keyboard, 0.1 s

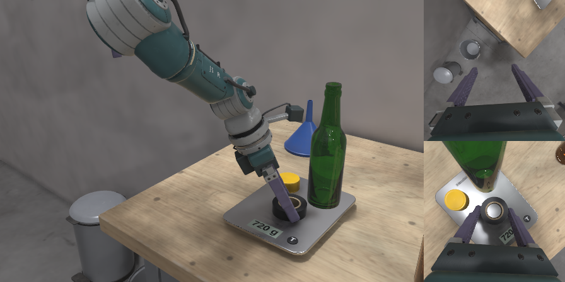R 123 410 625, 44 90 2, 5 0 -100, 62. L -205 173 881, 11 99 -10, 6 -11 -99, 80. Camera 446, -1 41 91, 100 4 0

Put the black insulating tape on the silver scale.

R> z12
